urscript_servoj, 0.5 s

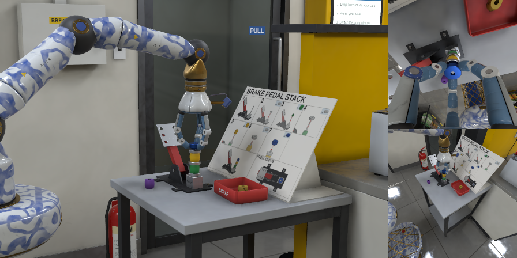R joints -38 49 -38 64 30 76 129, 608 191 972, -1 1 -100, -59 -81 0, 25, tips 0 -20 146, 18 10 146, -18 11 146. Torso joints 512. Camera 172 -1291 1271, 28 95 -16, 96 -28 0
servoj([-0.6677, 0.8582, -0.6678, 1.1101, 0.5162, 1.3328, 2.2537])
rq_move(209)
set_thumb([0.000, -0.020, 0.146])
set_index([0.018, 0.010, 0.146])
set_middle([-0.018, 0.011, 0.146])
set_torso([0.512])

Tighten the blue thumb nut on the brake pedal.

servoj([-0.7879, 0.9581, -0.9720, 1.1104, 0.7637, 1.4215, 3.0122])
rq_move(236)
set_thumb([0.000, -0.002, 0.137])
set_index([-0.006, -0.002, 0.132])
set_middle([0.004, -0.003, 0.133])
set_torso([0.511])
